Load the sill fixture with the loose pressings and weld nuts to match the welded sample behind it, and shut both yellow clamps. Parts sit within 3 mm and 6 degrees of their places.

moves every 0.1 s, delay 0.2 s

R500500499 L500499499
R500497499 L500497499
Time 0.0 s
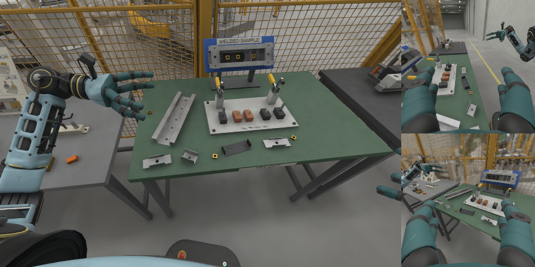C551 R591564284439521576578503562112t519434631i519566631m481566631r481434631e591605197 L462565337599515501501502400112t519566631i519434631m481434631r481566631e395595271

R500492499e500493500 L500492499e500493500
R500484499e500484500 L500484499e500484500
R499475498e500476500 L499475498e500476500
R499468498e502471501 L499468498e499471501
R499466498e503470501 L499466498e499470502
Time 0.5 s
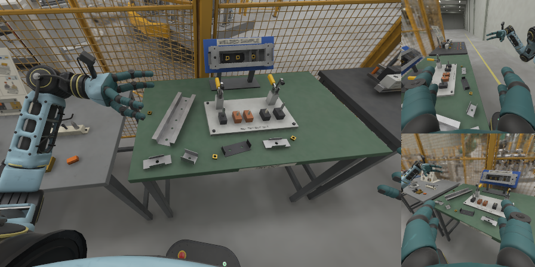C551 R591564284439521576578504562112t519434631i519566631m481566631r481434631e591603197 L462565337599515501501502400112t519566631i519434631m481434631r481566631e395594271

R500468499e502471501 L500468499e500470502
R500469499e502471501 L500469499e500471501
R500471499e500472500 L500471499e500472500
R500472499e500472500 L500472499e500472500
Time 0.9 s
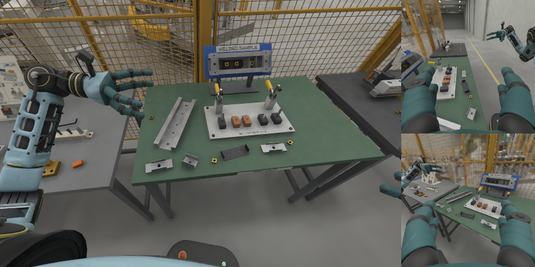C551 R591562284439521576578504562112t519434631i519566631m481566631r481434631e592604197 L462563337599516501501502400112t519566631i519434631m481434631r481566631e395595272

R500472499e499472500 L500472499e500472500
R500472499e499472500 L500471499e500472500
R500472499e499472500 L500471499e500472500
R500474498e498472499 L500473499e500473499
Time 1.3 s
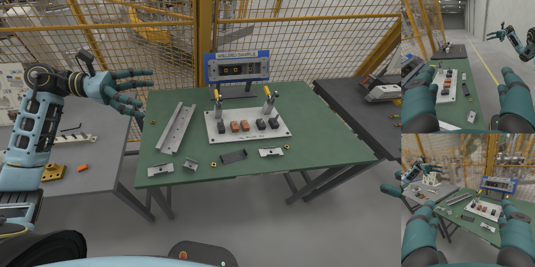C551 R591562284439521576578504562112t519434631i519566631m481566631r481434631e592603197 L462563337599515501501502400112t519566631i519434631m481434631r481566631e395593272

R500479498e495475498 L500479498e501475497
R499486498e495483498 L499487498
R499493499
hold
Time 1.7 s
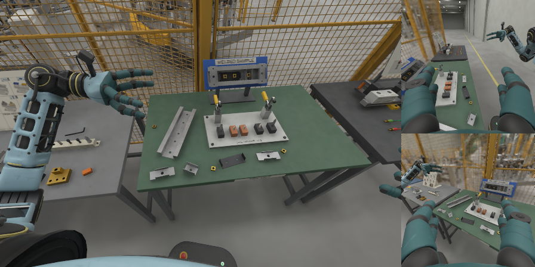C551 R591564284439521576578503562112t519434631i519566631m481566631r481434631e591604197 L462564337599515501501502400112t519566631i519434631m481434631r481566631e395594271

hold
hold
hold
R500499498
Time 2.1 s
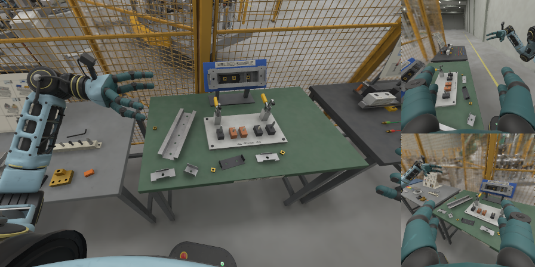C551 R591564284439521576578504562112t519434631i519566631m481566631r481434631e591605197 L462565337599515501501502400112t519566631i519434631m481434631r481566631e395595271

hold
L500499499 B506496493
B518489481
B531481468
B541474457
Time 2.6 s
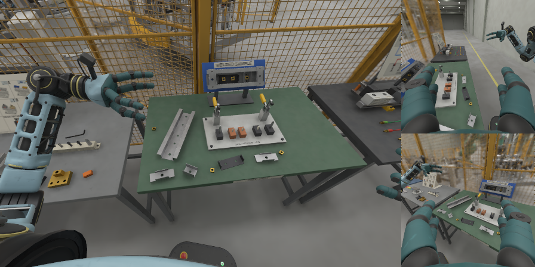C550 R591563284439521576578503562112t519434631i519566631m481566631r481434631e593605199 L462565337599515501501502400112t519566631i519434631m481434631r481566631e397595273

B547470450
B548469449
B545471452
B538475459
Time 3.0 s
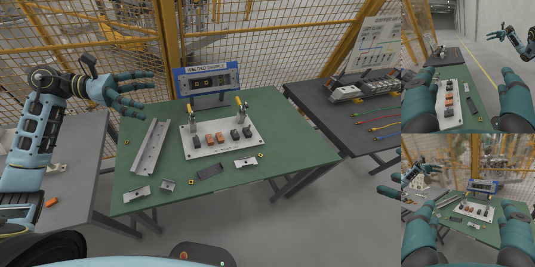C551 R591564284439521576578504562112t519434631i519566631m481566631r481434631e591604196 L462565337599516501501501400112t519566631i519434631m481434631r481566631e394595270

B527482471
B513491485
hold
hold
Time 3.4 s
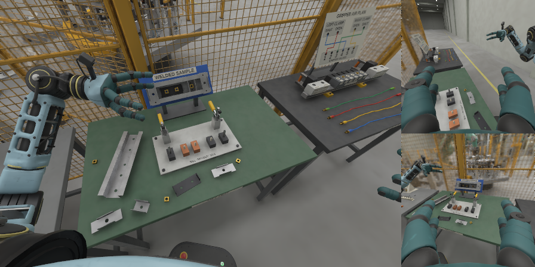C551 R590565283439521576578504562112t519434631i519566631m481566631r481434631e589605195 L461565336599516501501502400112t519566631i519434631m481434631r481566631e393595269

hold
hold
hold
hold
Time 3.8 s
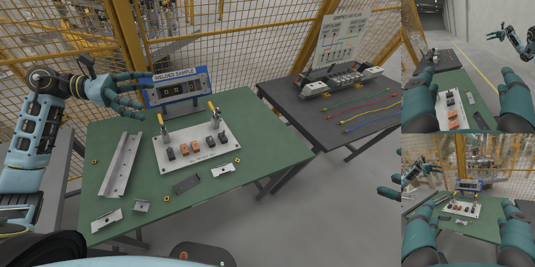C551 R591564284439521576578503562112t519434631i519566631m481566631r481434631e592605198 L462565337599515501501502400112t519566631i519434631m481434631r481566631e396595272

hold
hold
hold
hold
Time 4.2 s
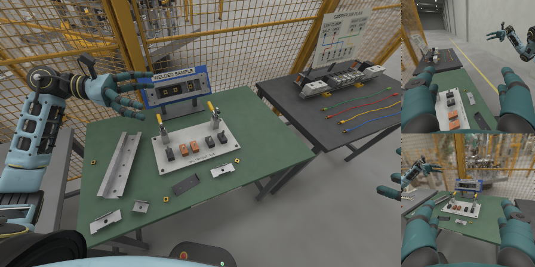C551 R591564284439521576578504562112t519434631i519566631m481566631r481434631e591605197 L462565337599515501501502400112t519566631i519434631m481434631r481566631e395595271

hold
hold
hold
L493509499496499504500
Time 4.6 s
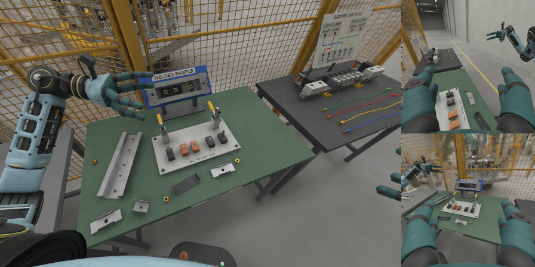C551 R591564284439521576578504562112t519434631i519566631m481566631r481434631e591605197 L462565337599515501501502400112t519566631i519434631m481434631r481566631e395595271

L486520500491498509500
L478532502486495516500
L474540502482492522500
L471544502480489527500
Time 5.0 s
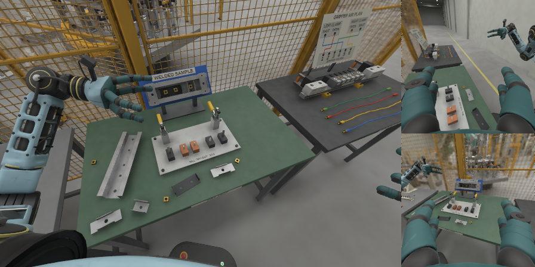C551 R591564284439521576578504562112t519434631i519566631m481566631r481434631e591605197 L459570337597523502503494400112t519566631i519434631m481434631r481566631e392593270

L470545502479486530500
L470545502480484531500
L470545502480481531500
L470546503481479530500
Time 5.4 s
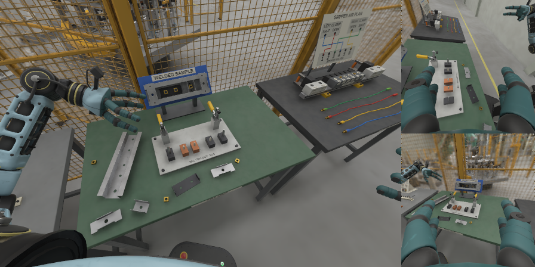C551 R591564284439521576578503562112t519434631i519566631m481566631r481434631e591605197 L449585339586551506521476405112t519566631i519434631m481434631r481566631e385585266

L470546503482477530500
L469548503483475529500
L468550503484473527500
L466553503485471525500
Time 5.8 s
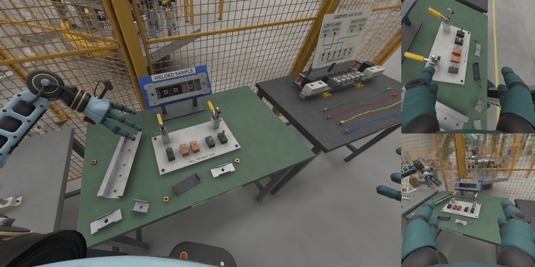C551 R591564284439521576578503562112t519434631i519566631m481566631r481434631e591605197 L439601340562577510551469420112t519566631i519434631m481434631r481566631e380576265

L464556503485470523500
L462559504485469521500
L461562505485469520500
L461563505485469519500
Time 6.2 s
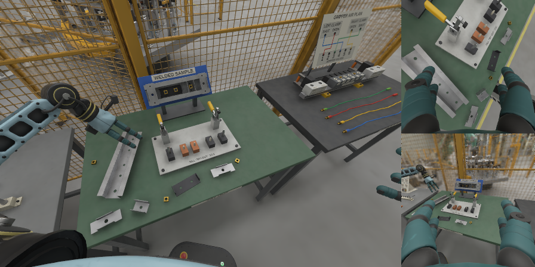C551 R591564284439521576578503562112t519434631i519566631m481566631r481434631e591605197 L428619342537592511580474446112t519566631i519434631m481434631r481566631e379573265

L462563505486469519500
L464561505488471518500
L467556504491474518500
L475547503494481515500
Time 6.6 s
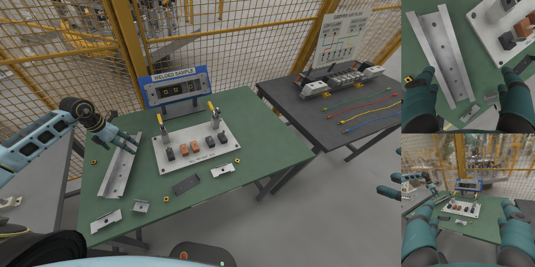C551 R591564284439521576578503562112t519434631i519566631m481566631r481434631e591605197 L415639344515599504597486480112t519566631i519434631m481434631r481566631e383580269

L483537501497487511500
L491523500499493507500
hold
L499505499
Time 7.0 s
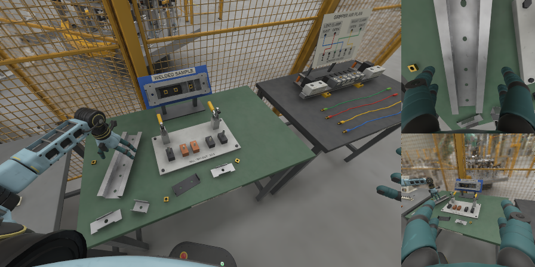C551 R591564284439521576578503562112t519434631i519566631m481566631r481434631e591605197 L407653344502600500600498499112t519566631i519434631m481434631r481566631e387585271

hold
hold
hold
hold
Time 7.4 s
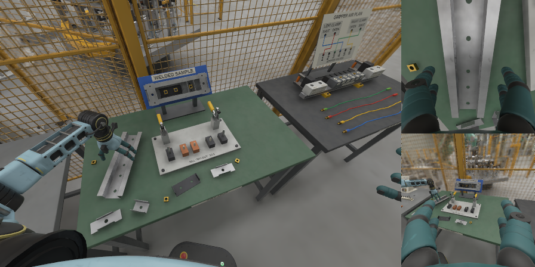C551 R591564284439521576578504562112t519434631i519566631m481566631r481434631e591605197 L407654344500600500600500499112t519566631i519434631m481434631r481566631e388585272

hold
hold
L500498499
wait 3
L500505498
L500512498
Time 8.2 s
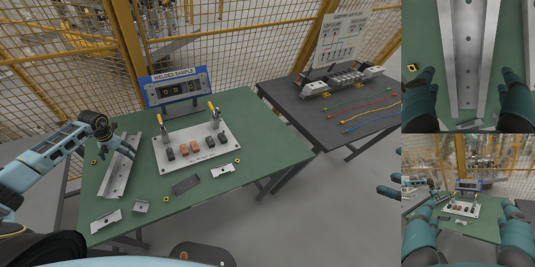C551 R591564284439521576578504562112t519434631i519566631m481566631r481434631e591605197 L407654344500600500600500499112t519566631i519434631m481434631r481566631e388585272

L500519499
L500523500e509513501
L500522500
L500519499
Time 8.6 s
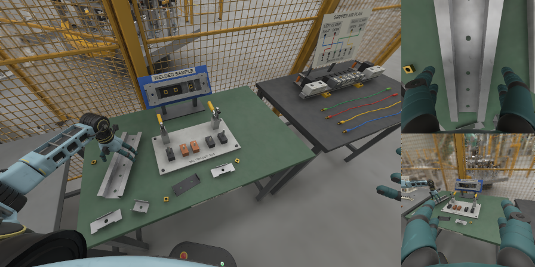C551 R591564284439521576578504562112t519434631i519566631m481566631r481434631e591605197 L407659344500600500600500499112t519566631i519434631m481434631r481566631e389587272

L500512499
hold
hold
hold
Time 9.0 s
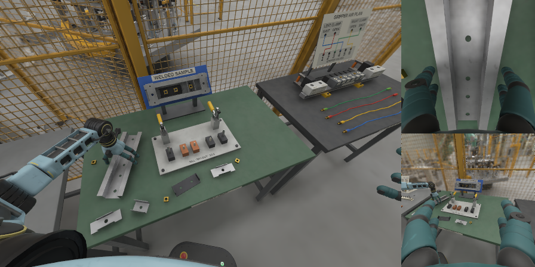C551 R591564284439521576578503562112t519434631i519566631m481566631r481434631e591605197 L407663344500600500600500499112t519566631i519434631m481434631r481566631e391590272

hold
Lt500488500i500512500m500512500r500488500
hold
Lt500489500i500511500m500511500r500489500
Lt500497501i500507502m500507502r500494502
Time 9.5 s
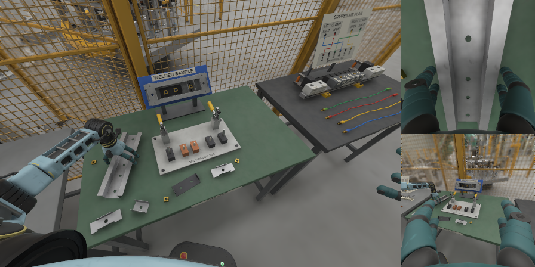C551 R591564284439521576578504562112t519434631i519566631m481566631r481434631e591605197 L407664344500600500600500499102t519558631i519441631m481441631r481559632e391590272

Lt500484503i500527504m500527504r500474504
Lt500471503i500546501m500545501r500455501
L500498499t500468502i500550498m500550498r500450498
L500497499
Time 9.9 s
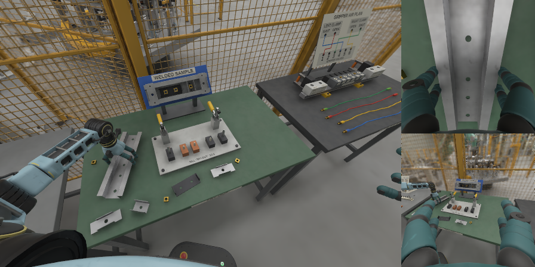C551 R591564284439521576578503562112t519434631i519566631m481566631r481434631e591605197 L407664344500600500600500499098t519557632i519443632m481443632r481557632e391590272

L500490499
L500480499500502500500
L500463499501506500500
L501445499501512500500
L503429499500517500500
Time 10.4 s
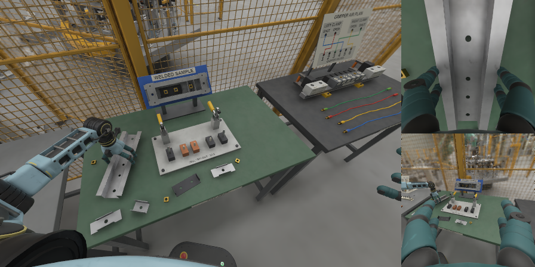C551 R591564284439521576578503562112t519434631i519566631m481566631r481434631e592604196 L407659344500600500600500497098t519557632i519443632m481443632r481557632e390588271

L506420500500521500500
L513419501500523500500
L524422504500525500500
L538431507500526500500
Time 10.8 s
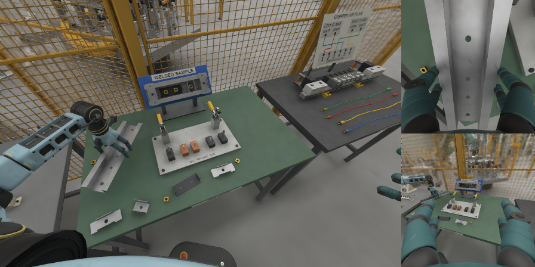C551 R591564284439521576578503562112t519434631i519566631m481566631r481434631e591605197 L409638344500600500597500477098t519557632i519443632m481443632r481557632e385579271

L553444510500527500500
L565460513499528500500
L573475514500528500500e534506542
L577487515500528500500e537501543
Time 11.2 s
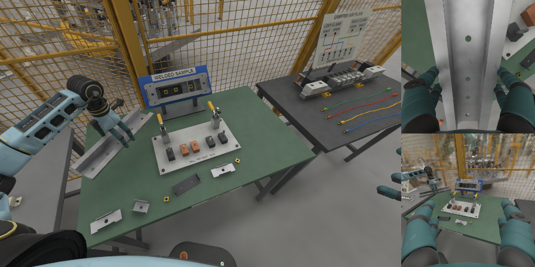C551 R591564284439521576578503562112t519434631i519566631m481566631r481434631e591605197 L422620348500600500587500450098t519556632i519443632m481443632r481557632e389578280

L578495515500527500500
L578500515500527499500
L578502515501526499500e548498537
L578503515501526499500e552496535
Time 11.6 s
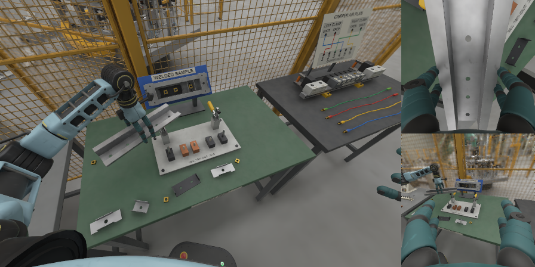C551 R591564283439521576578503562112t519434631i519566631m481566631r481434631e591605196 L446618353499600499568500427098t519556632i519443632m481443632r481557632e402580293

L578504515501524499500e556494532
L577506515501522500500
L577510515501518499500
L572518514501513499500
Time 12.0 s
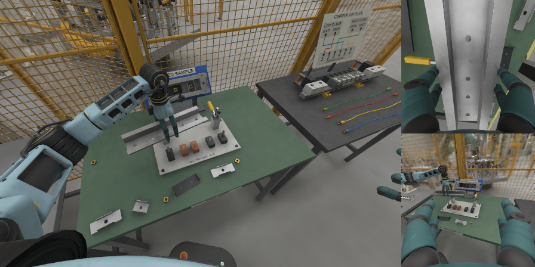C551 R591564283439521576578504562112t519434631i519566631m481566631r481434631e591605196 L471621358499600499546499411098t519556632i519443632m481443632r481557632e419579303

L563527511
L547532508
L529533504
L514526501502500499500
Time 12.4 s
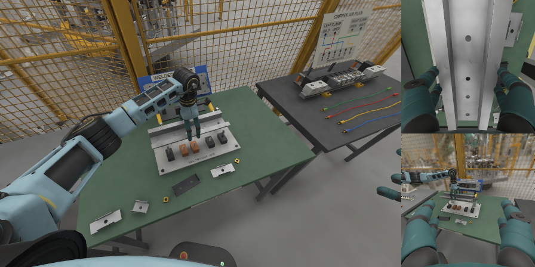C551 R591564283439521576578504562112t519434631i519566631m481566631r481434631e590605196 L491629362499600499536499407098t519556632i519443632m481443632r481557632e438578308

L504516500
L500507499
hold
hold
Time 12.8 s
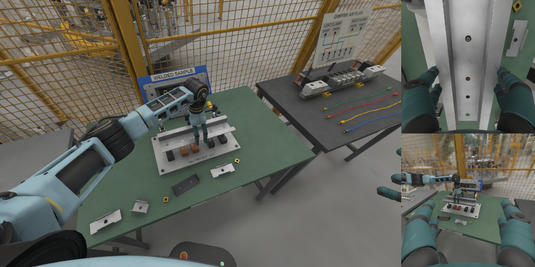C551 R591564283439521576578504562112t519434631i519566631m481566631r481434631e590605196 L495636363500600500535500407098t519556632i519443632m481443632r481557632e442580307

hold
hold
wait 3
L498496498
hold
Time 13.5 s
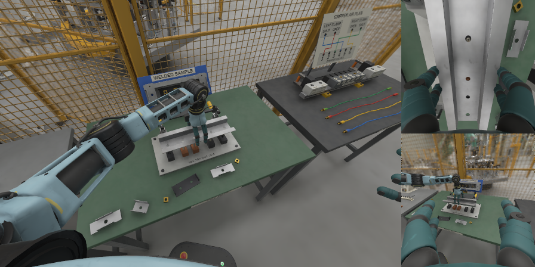C551 R591564283439521576578504562112t519434631i519566631m481566631r481434631e590605196 L495637363500600500536500407098t519556632i519443632m481443632r481557632e442580307

L498496498
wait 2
L498498498
L498500498
L498503498500500501500
L498506498
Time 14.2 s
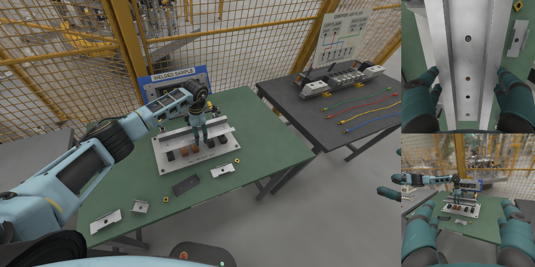C551 R591564283439521576578504562112t519434631i519566631m481566631r481434631e590605196 L495637363500600500536500407098t519556632i519443632m481443632r481557632e441580307

L499511498
L499515498
L499519499
L498521499
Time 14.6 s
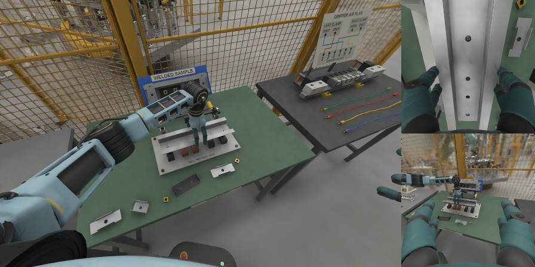C551 R591564283439521576578504562112t519434631i519566631m481566631r481434631e590605196 L495640363499600500536500407098t519556632i519443632m481443632r481557632e443581306

L498521498
L498519498
L499515498
L499511498
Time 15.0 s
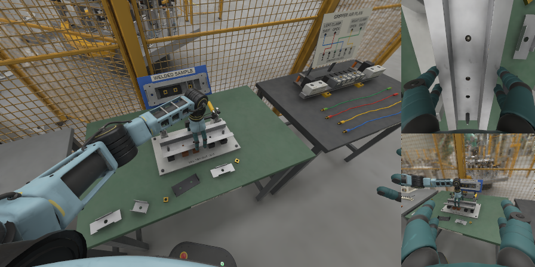C551 R591564283439521576578504562112t519434631i519566631m481566631r481434631e590605196 L494647363499600500536500407098t519556632i519443632m481443632r481557632e444582306

hold
L498501499
hold
hold
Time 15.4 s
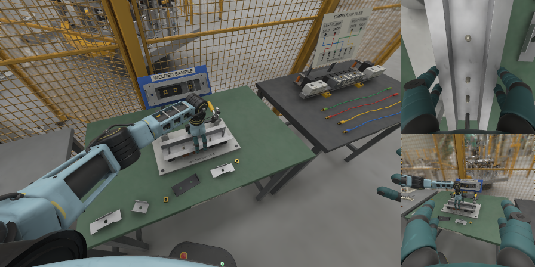C551 R591564283439521576578504562112t519434631i519566631m481566631r481434631e590605196 L495652363499600500535500406098t519556632i519443632m481443632r481557632e445584305

hold
L498498498t500476502i500537501m500537501r500464501
L499496498t500492501i500512502m500512502r500488502
L498490498t500501500i500499500m500499500r500501500
L498482498t500503500i500497500m500497500r500503500
L499473498t500505500i500496500m500496500r500505500e494496503
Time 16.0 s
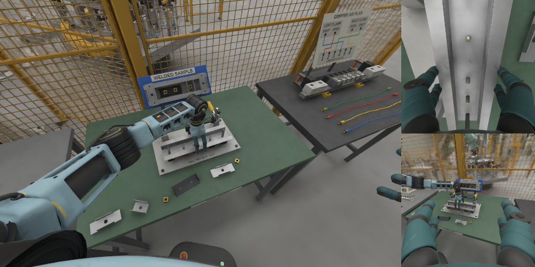C551 R591564283439521576578504562112t519434631i519566631m481566631r481434631e590605196 L494652363499600500536500407100t519557631i519441632m481441632r481558632e445584305

L499471499t500508500i500494500m500494500r500506500e495495503
L499478499t500506500
L499487500m500496499r500504499
Li500498499
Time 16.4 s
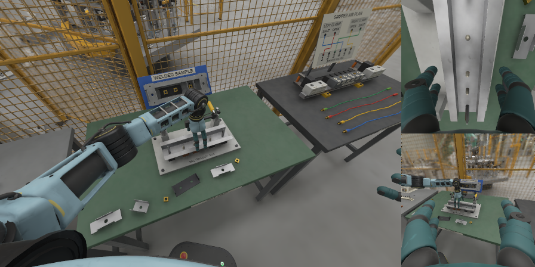C551 R591564283439521576578504562112t519434631i519566631m481566631r481434631e590605197 L495644363499600500536501407111t519564631i519437632m481437632r481563632e444583306

hold
hold
hold
L498486499501498499500t500488500i500512500m500512500r500489500
L495472498503494499500r500488500
